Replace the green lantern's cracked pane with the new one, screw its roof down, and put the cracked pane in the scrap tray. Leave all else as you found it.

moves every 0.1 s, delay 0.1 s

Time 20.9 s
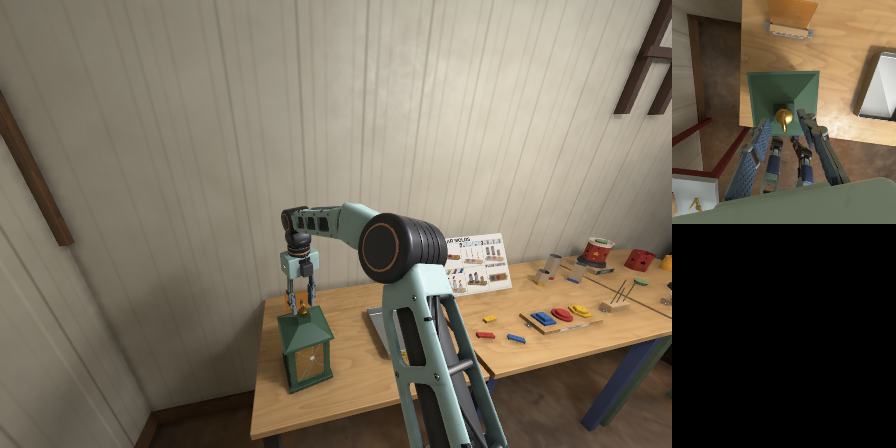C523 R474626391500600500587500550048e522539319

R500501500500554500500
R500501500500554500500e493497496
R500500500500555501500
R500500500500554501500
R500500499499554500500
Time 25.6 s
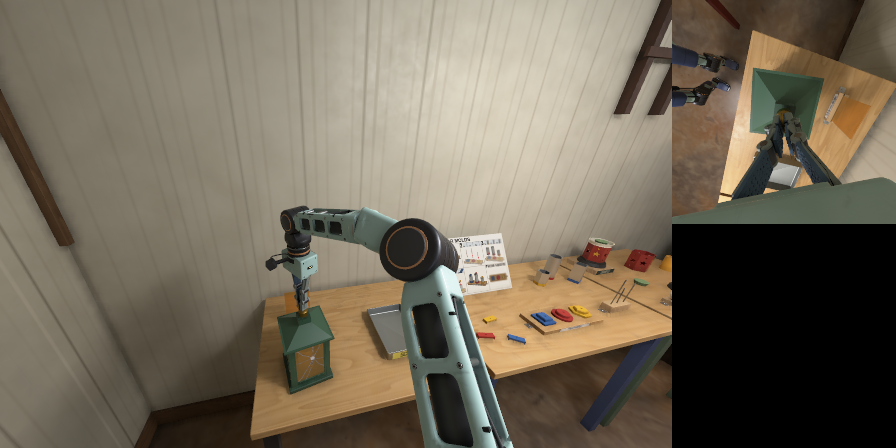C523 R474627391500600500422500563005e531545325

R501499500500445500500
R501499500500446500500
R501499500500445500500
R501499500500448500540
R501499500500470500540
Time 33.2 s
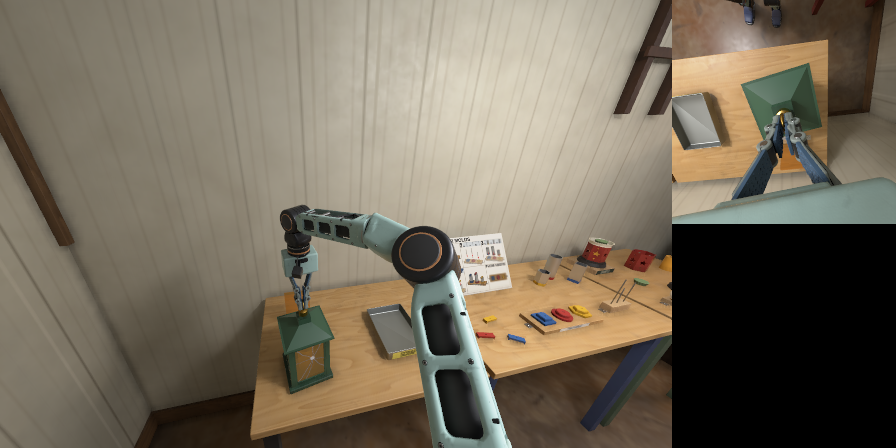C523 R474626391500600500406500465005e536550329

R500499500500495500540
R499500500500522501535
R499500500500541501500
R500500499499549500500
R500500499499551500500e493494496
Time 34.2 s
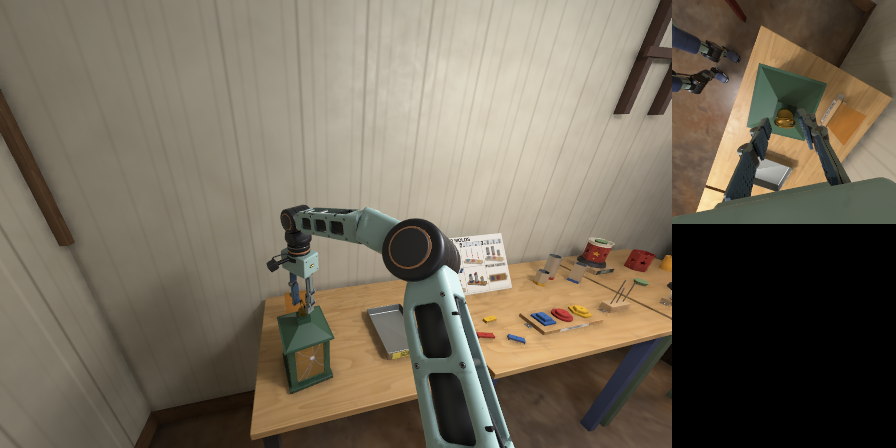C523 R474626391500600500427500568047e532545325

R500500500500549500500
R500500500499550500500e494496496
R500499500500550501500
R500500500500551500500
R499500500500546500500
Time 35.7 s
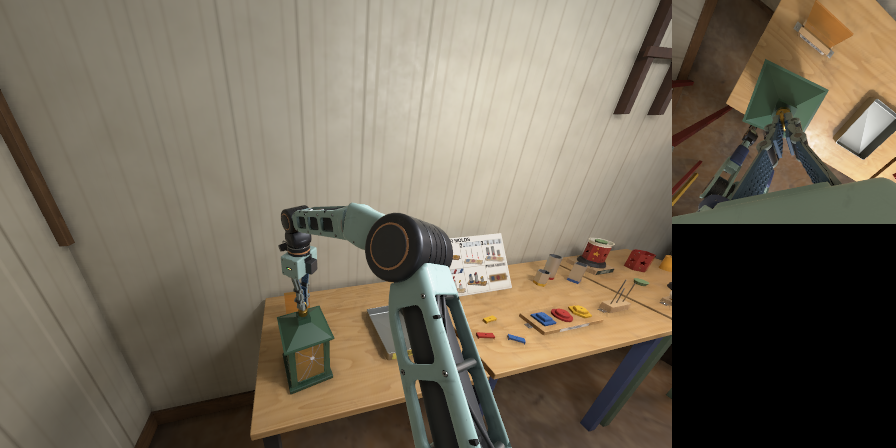C523 R474626391500600500548500588005e525540321

hold
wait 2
R499500500500481500500
R499500500500462500500
R499500499500455500500
R499500499500454500500
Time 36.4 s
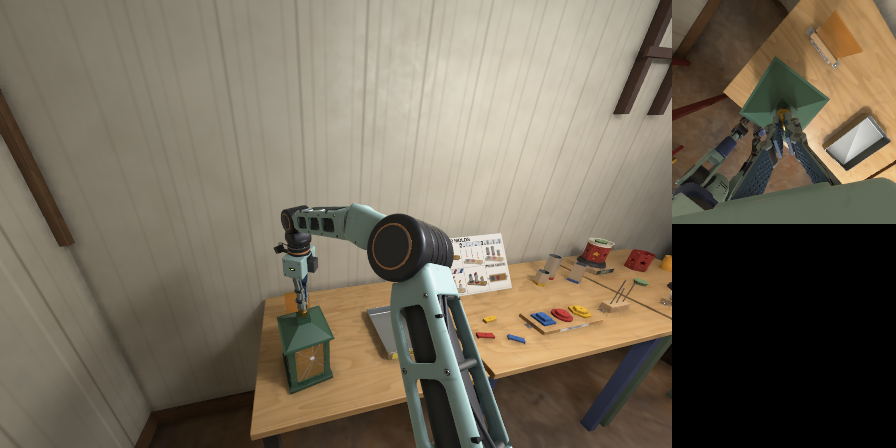C523 R474626391500600500522500598005e526541322

R499500499500453500500e510507507
R499500499500454500500
R499500499500455500500
R500500499500454500500
R500500499500454500500
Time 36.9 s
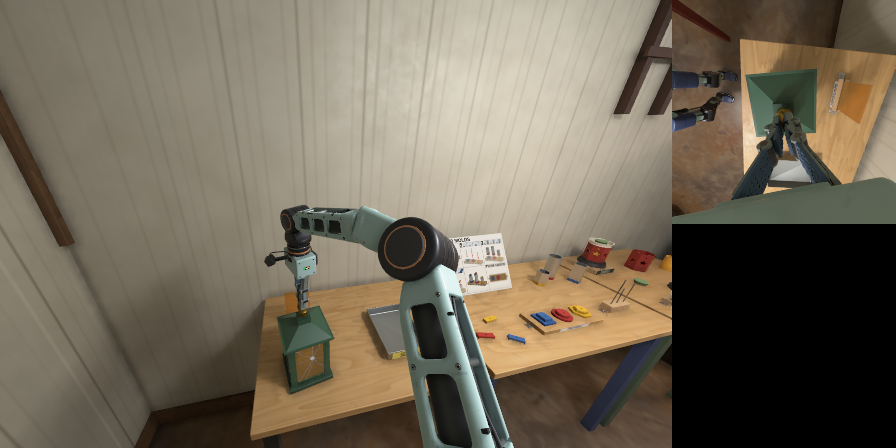C523 R474626391500600500446500584005e530545325

R500500499500457500500
R500500499500473500500
hold
R500500499499499500500
hold
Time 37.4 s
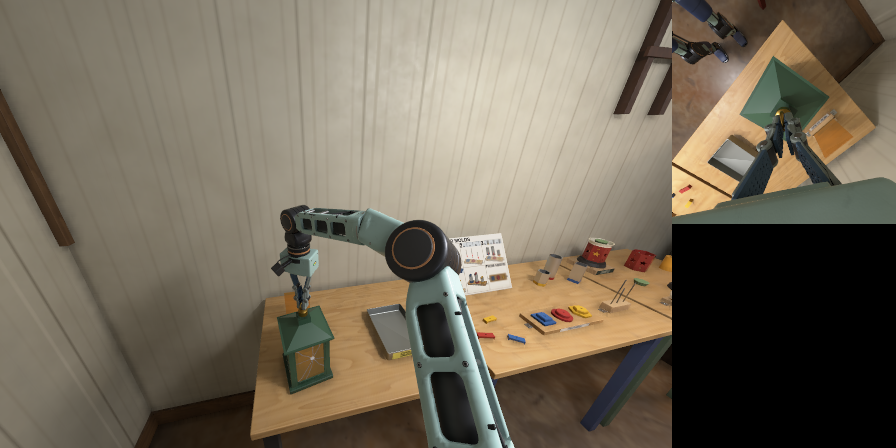C523 R474626391500600501406500533005e533546326

hold
R500499498
R500497498
R500495498
R500494499
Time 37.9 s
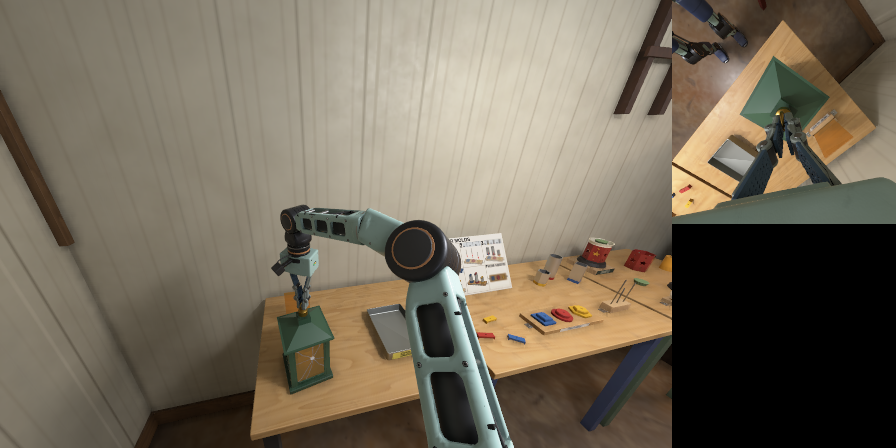C523 R474626391500600500406500533005e533546326

R500496499
hold
hold
R503494500
R508489501500501500500
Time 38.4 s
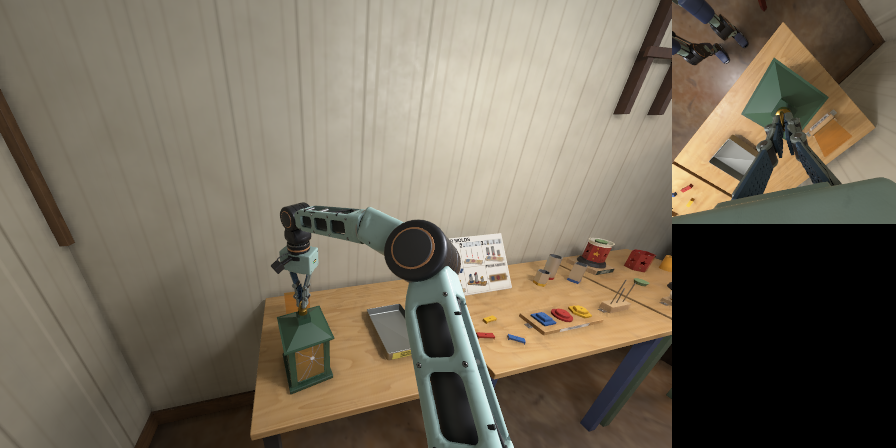C523 R474624391500600500406500533005e533546326

R523493505500505500500e515497497
R538503508500510500500
R547513510500518501500
R547519510500526500500
R544525509500531500500
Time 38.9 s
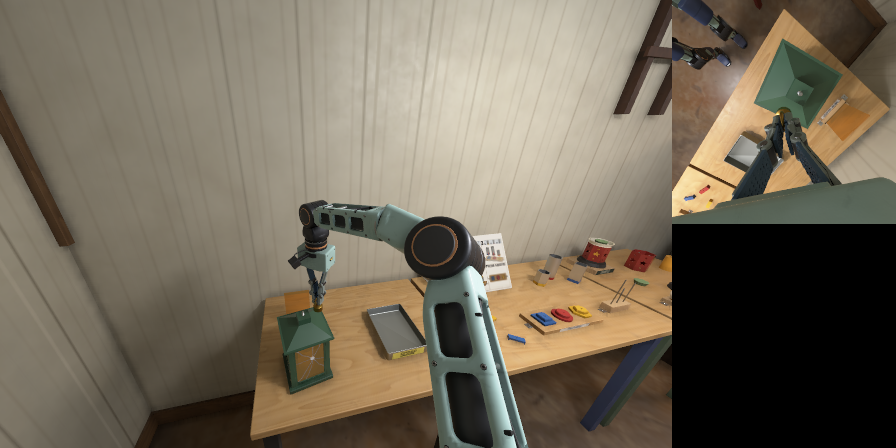C523 R489624394500600500412500547005e541544324

R542530509499532500500
R538534508499531500500
R536538507500532499500
R532541507501533499500
R526542506500532500500
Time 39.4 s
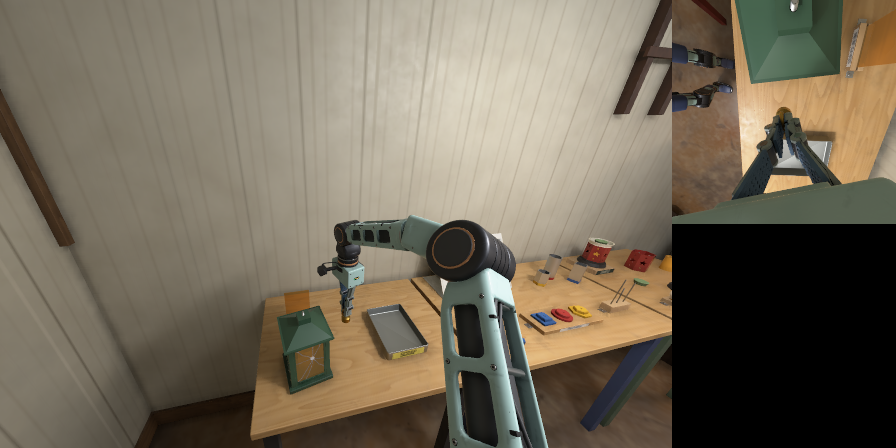C523 R511642398500600499454501589005e549546324

R522545504500531500500e506516510
R519548504500530500500
R514550503501527500500
R510551503501523500500
R505544501500514500500
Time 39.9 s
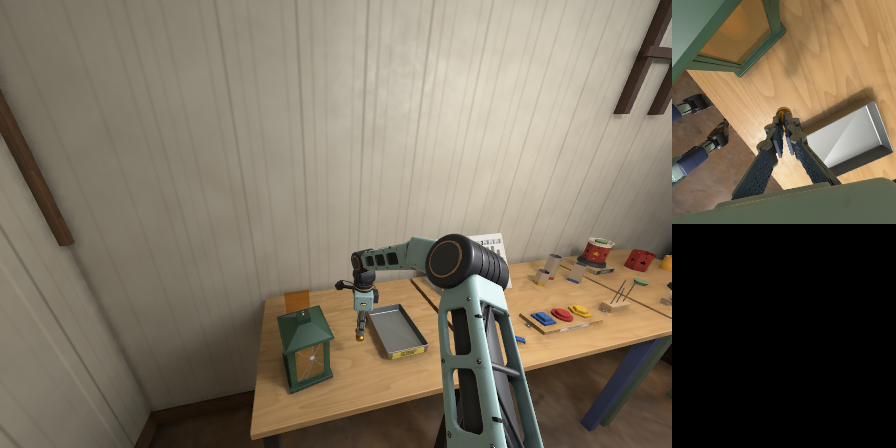C523 R523667401500600499511501599005e552555330

R502536500500506500500
R501527500501502499500
R500519500
R500511500
R500507500
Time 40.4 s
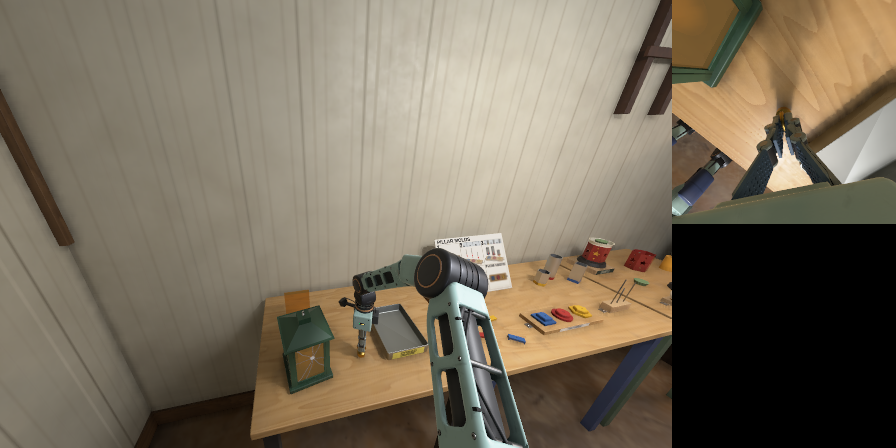C523 R524686401500600500525500597005e550564335

R500503500
hold
hold
R500500500
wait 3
R500500500500500500540
R500500500500500500540
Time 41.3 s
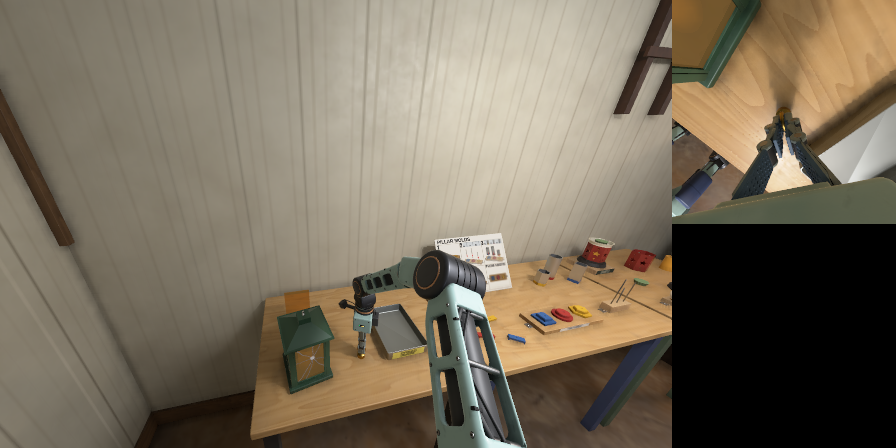C523 R525687401500600500525500597005e550564336

R500500500500500500540
R500500500500500500532
hold
hold
hold
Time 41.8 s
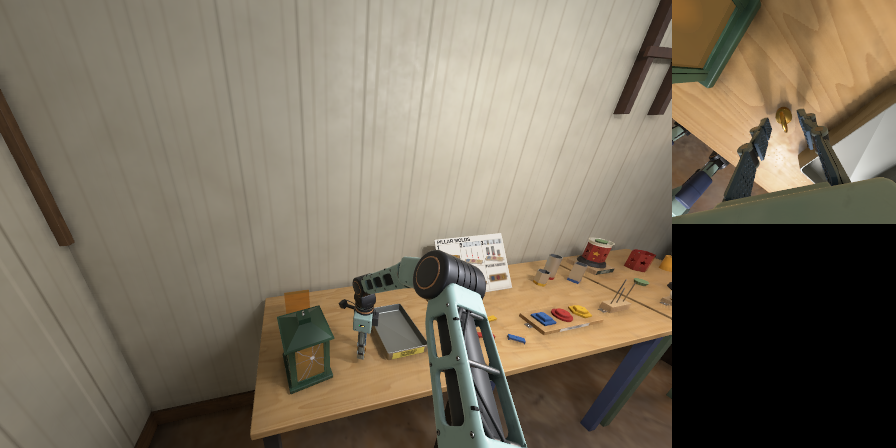C523 R525687401500600500525500597047e550565336

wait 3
R500500501
hold
hold
R499494499
R499486499
R500471499
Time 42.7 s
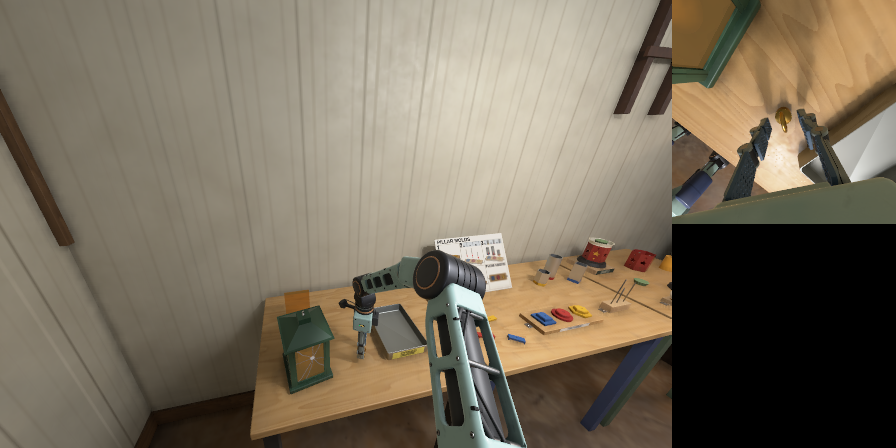C523 R525687401500600500525500597048e550564336

R500458500501501501516
R497449499505506503500
R493446497509511505500
R489448496513515507500
R486452495516517509500
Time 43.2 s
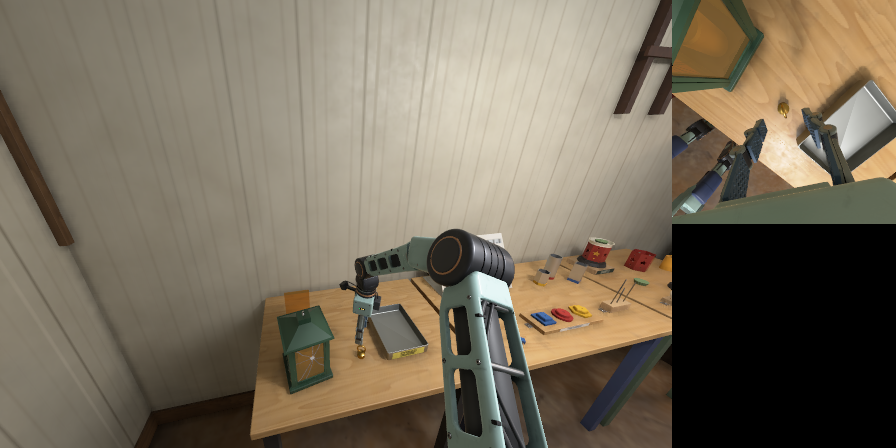C523 R523664401497600508533493594064e551547325

R482454494517519512500
R479456492516519514500
R475459491516518515500
R471462489515517516500
R467464488514517518500
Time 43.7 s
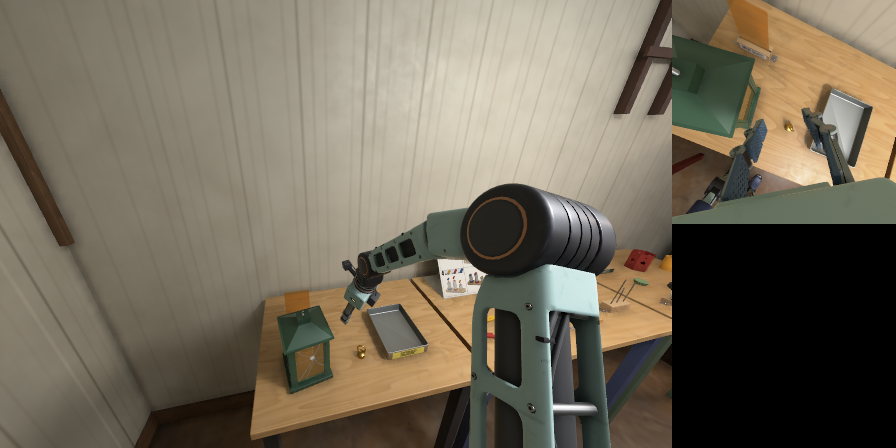C523 R514641398485591539563478574064e547525300

R464467487514516519500
R461472486514514519500
R458477485513513519500
R454482484511510518500
R453488484509508515500
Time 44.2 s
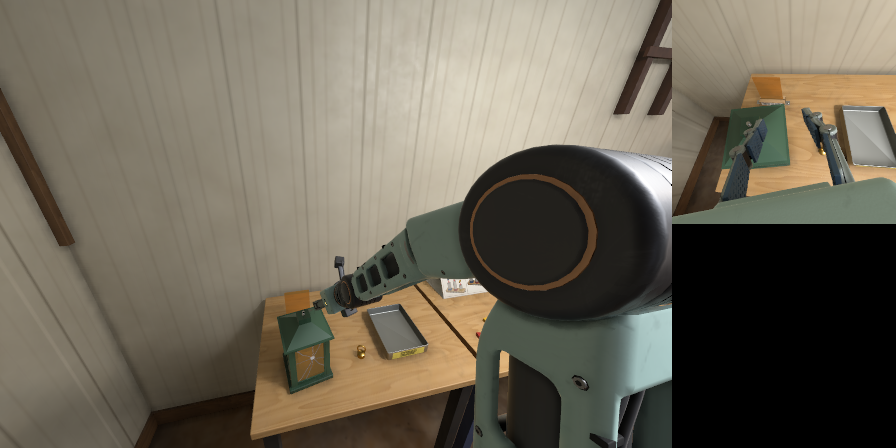C523 R495623391474569568588488546064e533516281

R466502491505505508500
R479514498502501503500
R490514501
R496507500
R498502499
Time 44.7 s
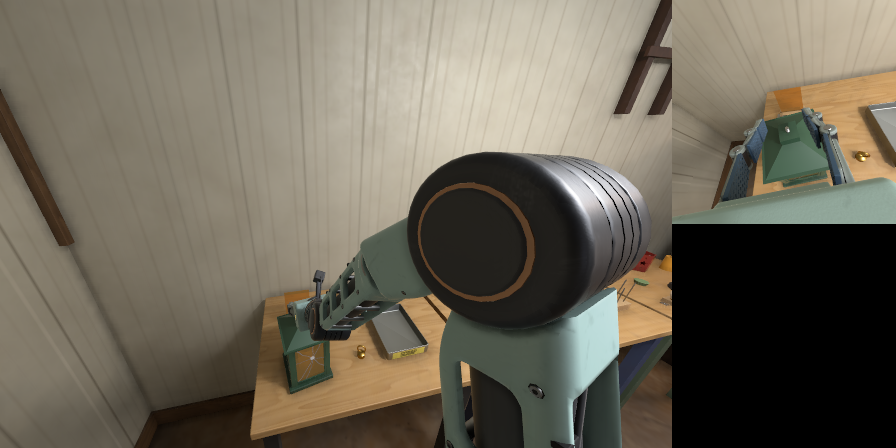C523 R477623386471555578593500535064e526517282

hold
hold
hold
R499509502
R498518505
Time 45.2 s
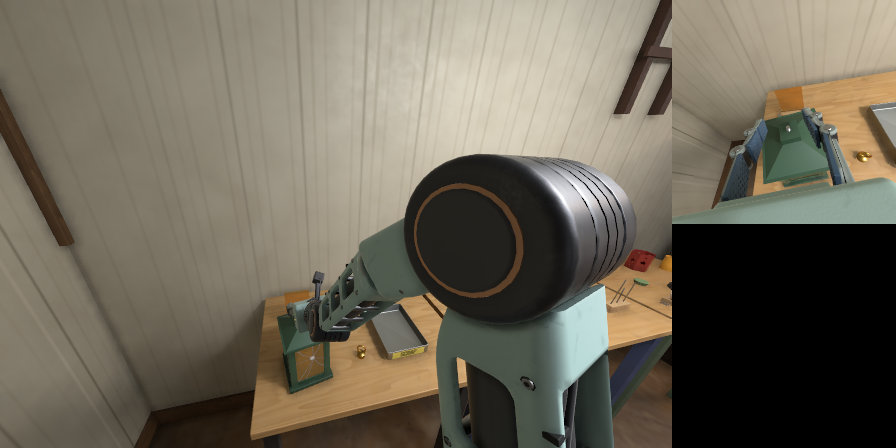C523 R476624386470555578593500536064e526517284

R497525508
R497528508
R497524507
R498516505
R499508501
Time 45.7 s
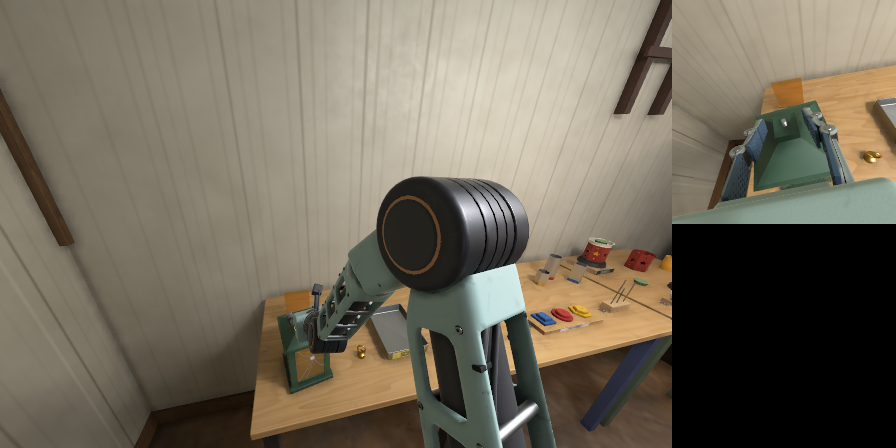C523 R475635389470555578593500536064e523523297

hold
hold
R500500500500500500460
R500500500500500500460
R500500500500500500460
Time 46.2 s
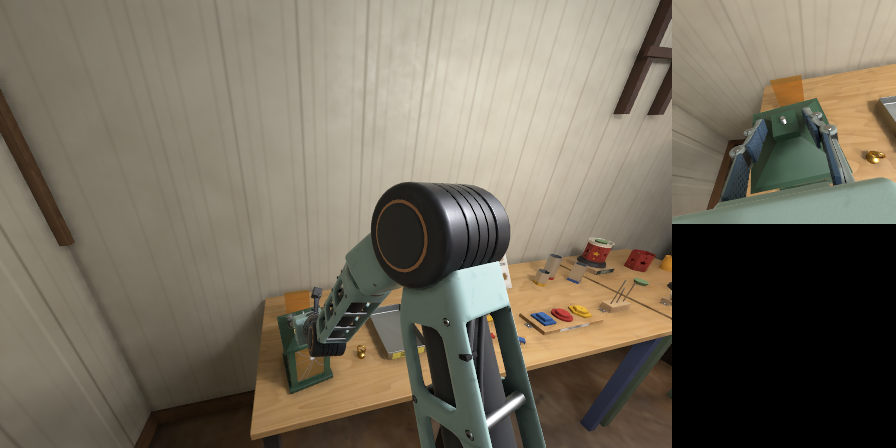C523 R475638390470555578593500536064e523524299

R500500500500500500460
R500500500500500500460
hold
hold
hold
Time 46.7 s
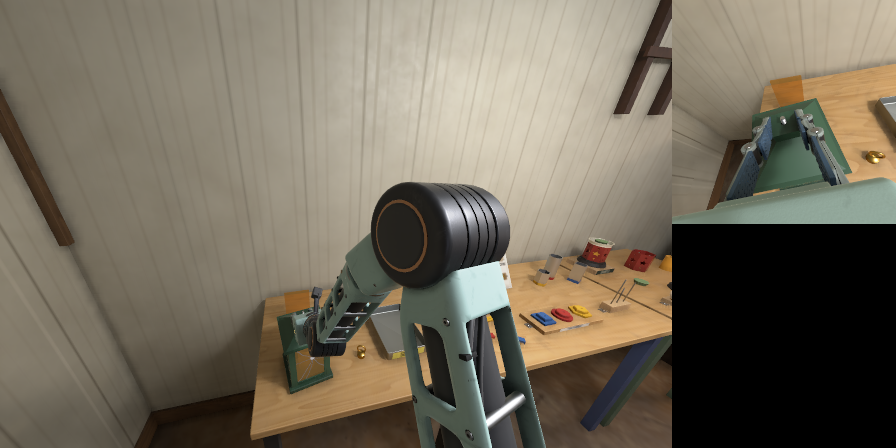C523 R475638390470555578593500536039e523524299

R500493500
R500485500
R500476500
R500469500
R500460500
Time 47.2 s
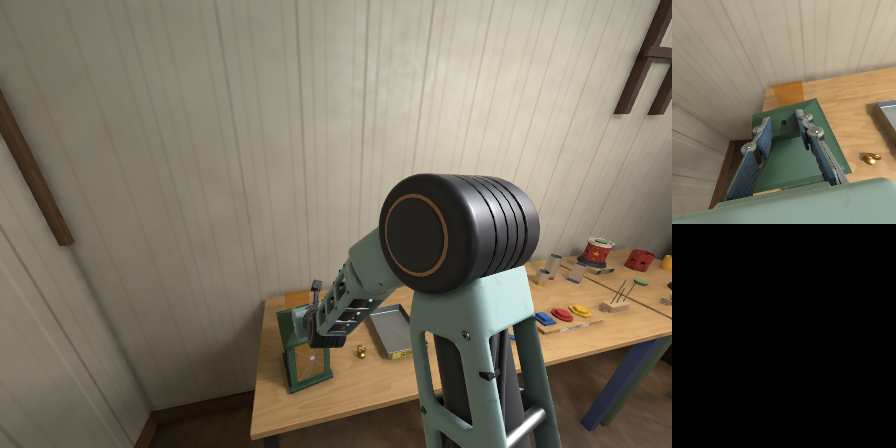C523 R475631389470556577593500536039e524521294

R501454502
R505452511
R510457522
R516474536
R521490548501501500500
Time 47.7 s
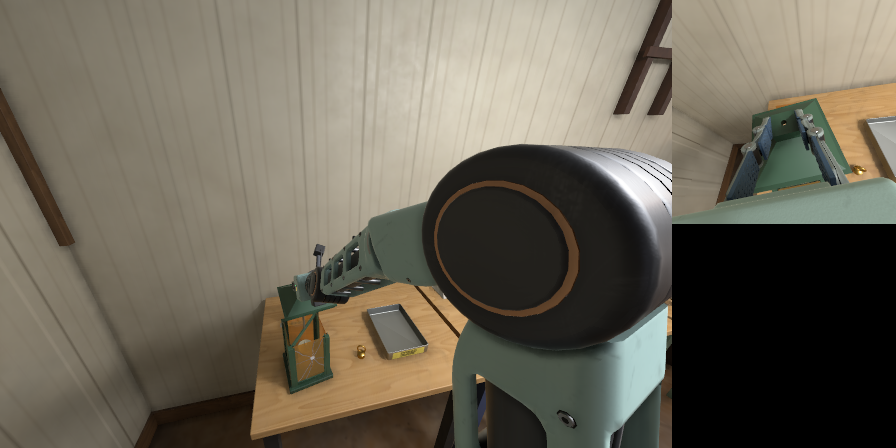C523 R477608396470556577593500536039e527515279

R523507552
R522517549501501501500
R521523546501501501500
R520527544501501500500
R518532542501501500500
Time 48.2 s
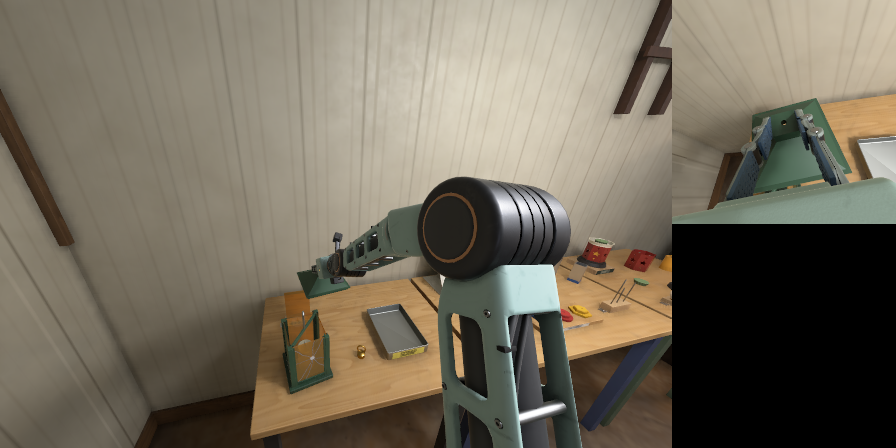C523 R490615423471556578594500535039e534524300

R518536541
R517539538501501500500
R516541535501502500500
R514544533
R512547530
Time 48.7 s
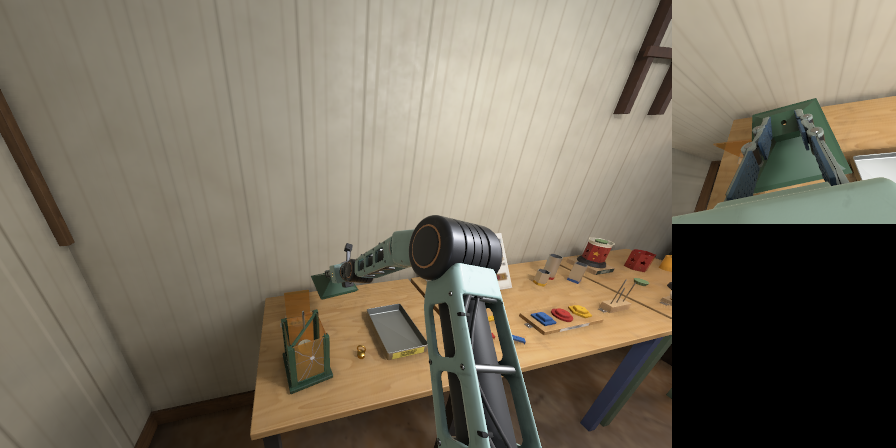C523 R499636445473555579594499533039e541542322

R511549525500501500500
R510551521
R507554517501501501500e509549524
R506555513e508549520
R503548507e504542515
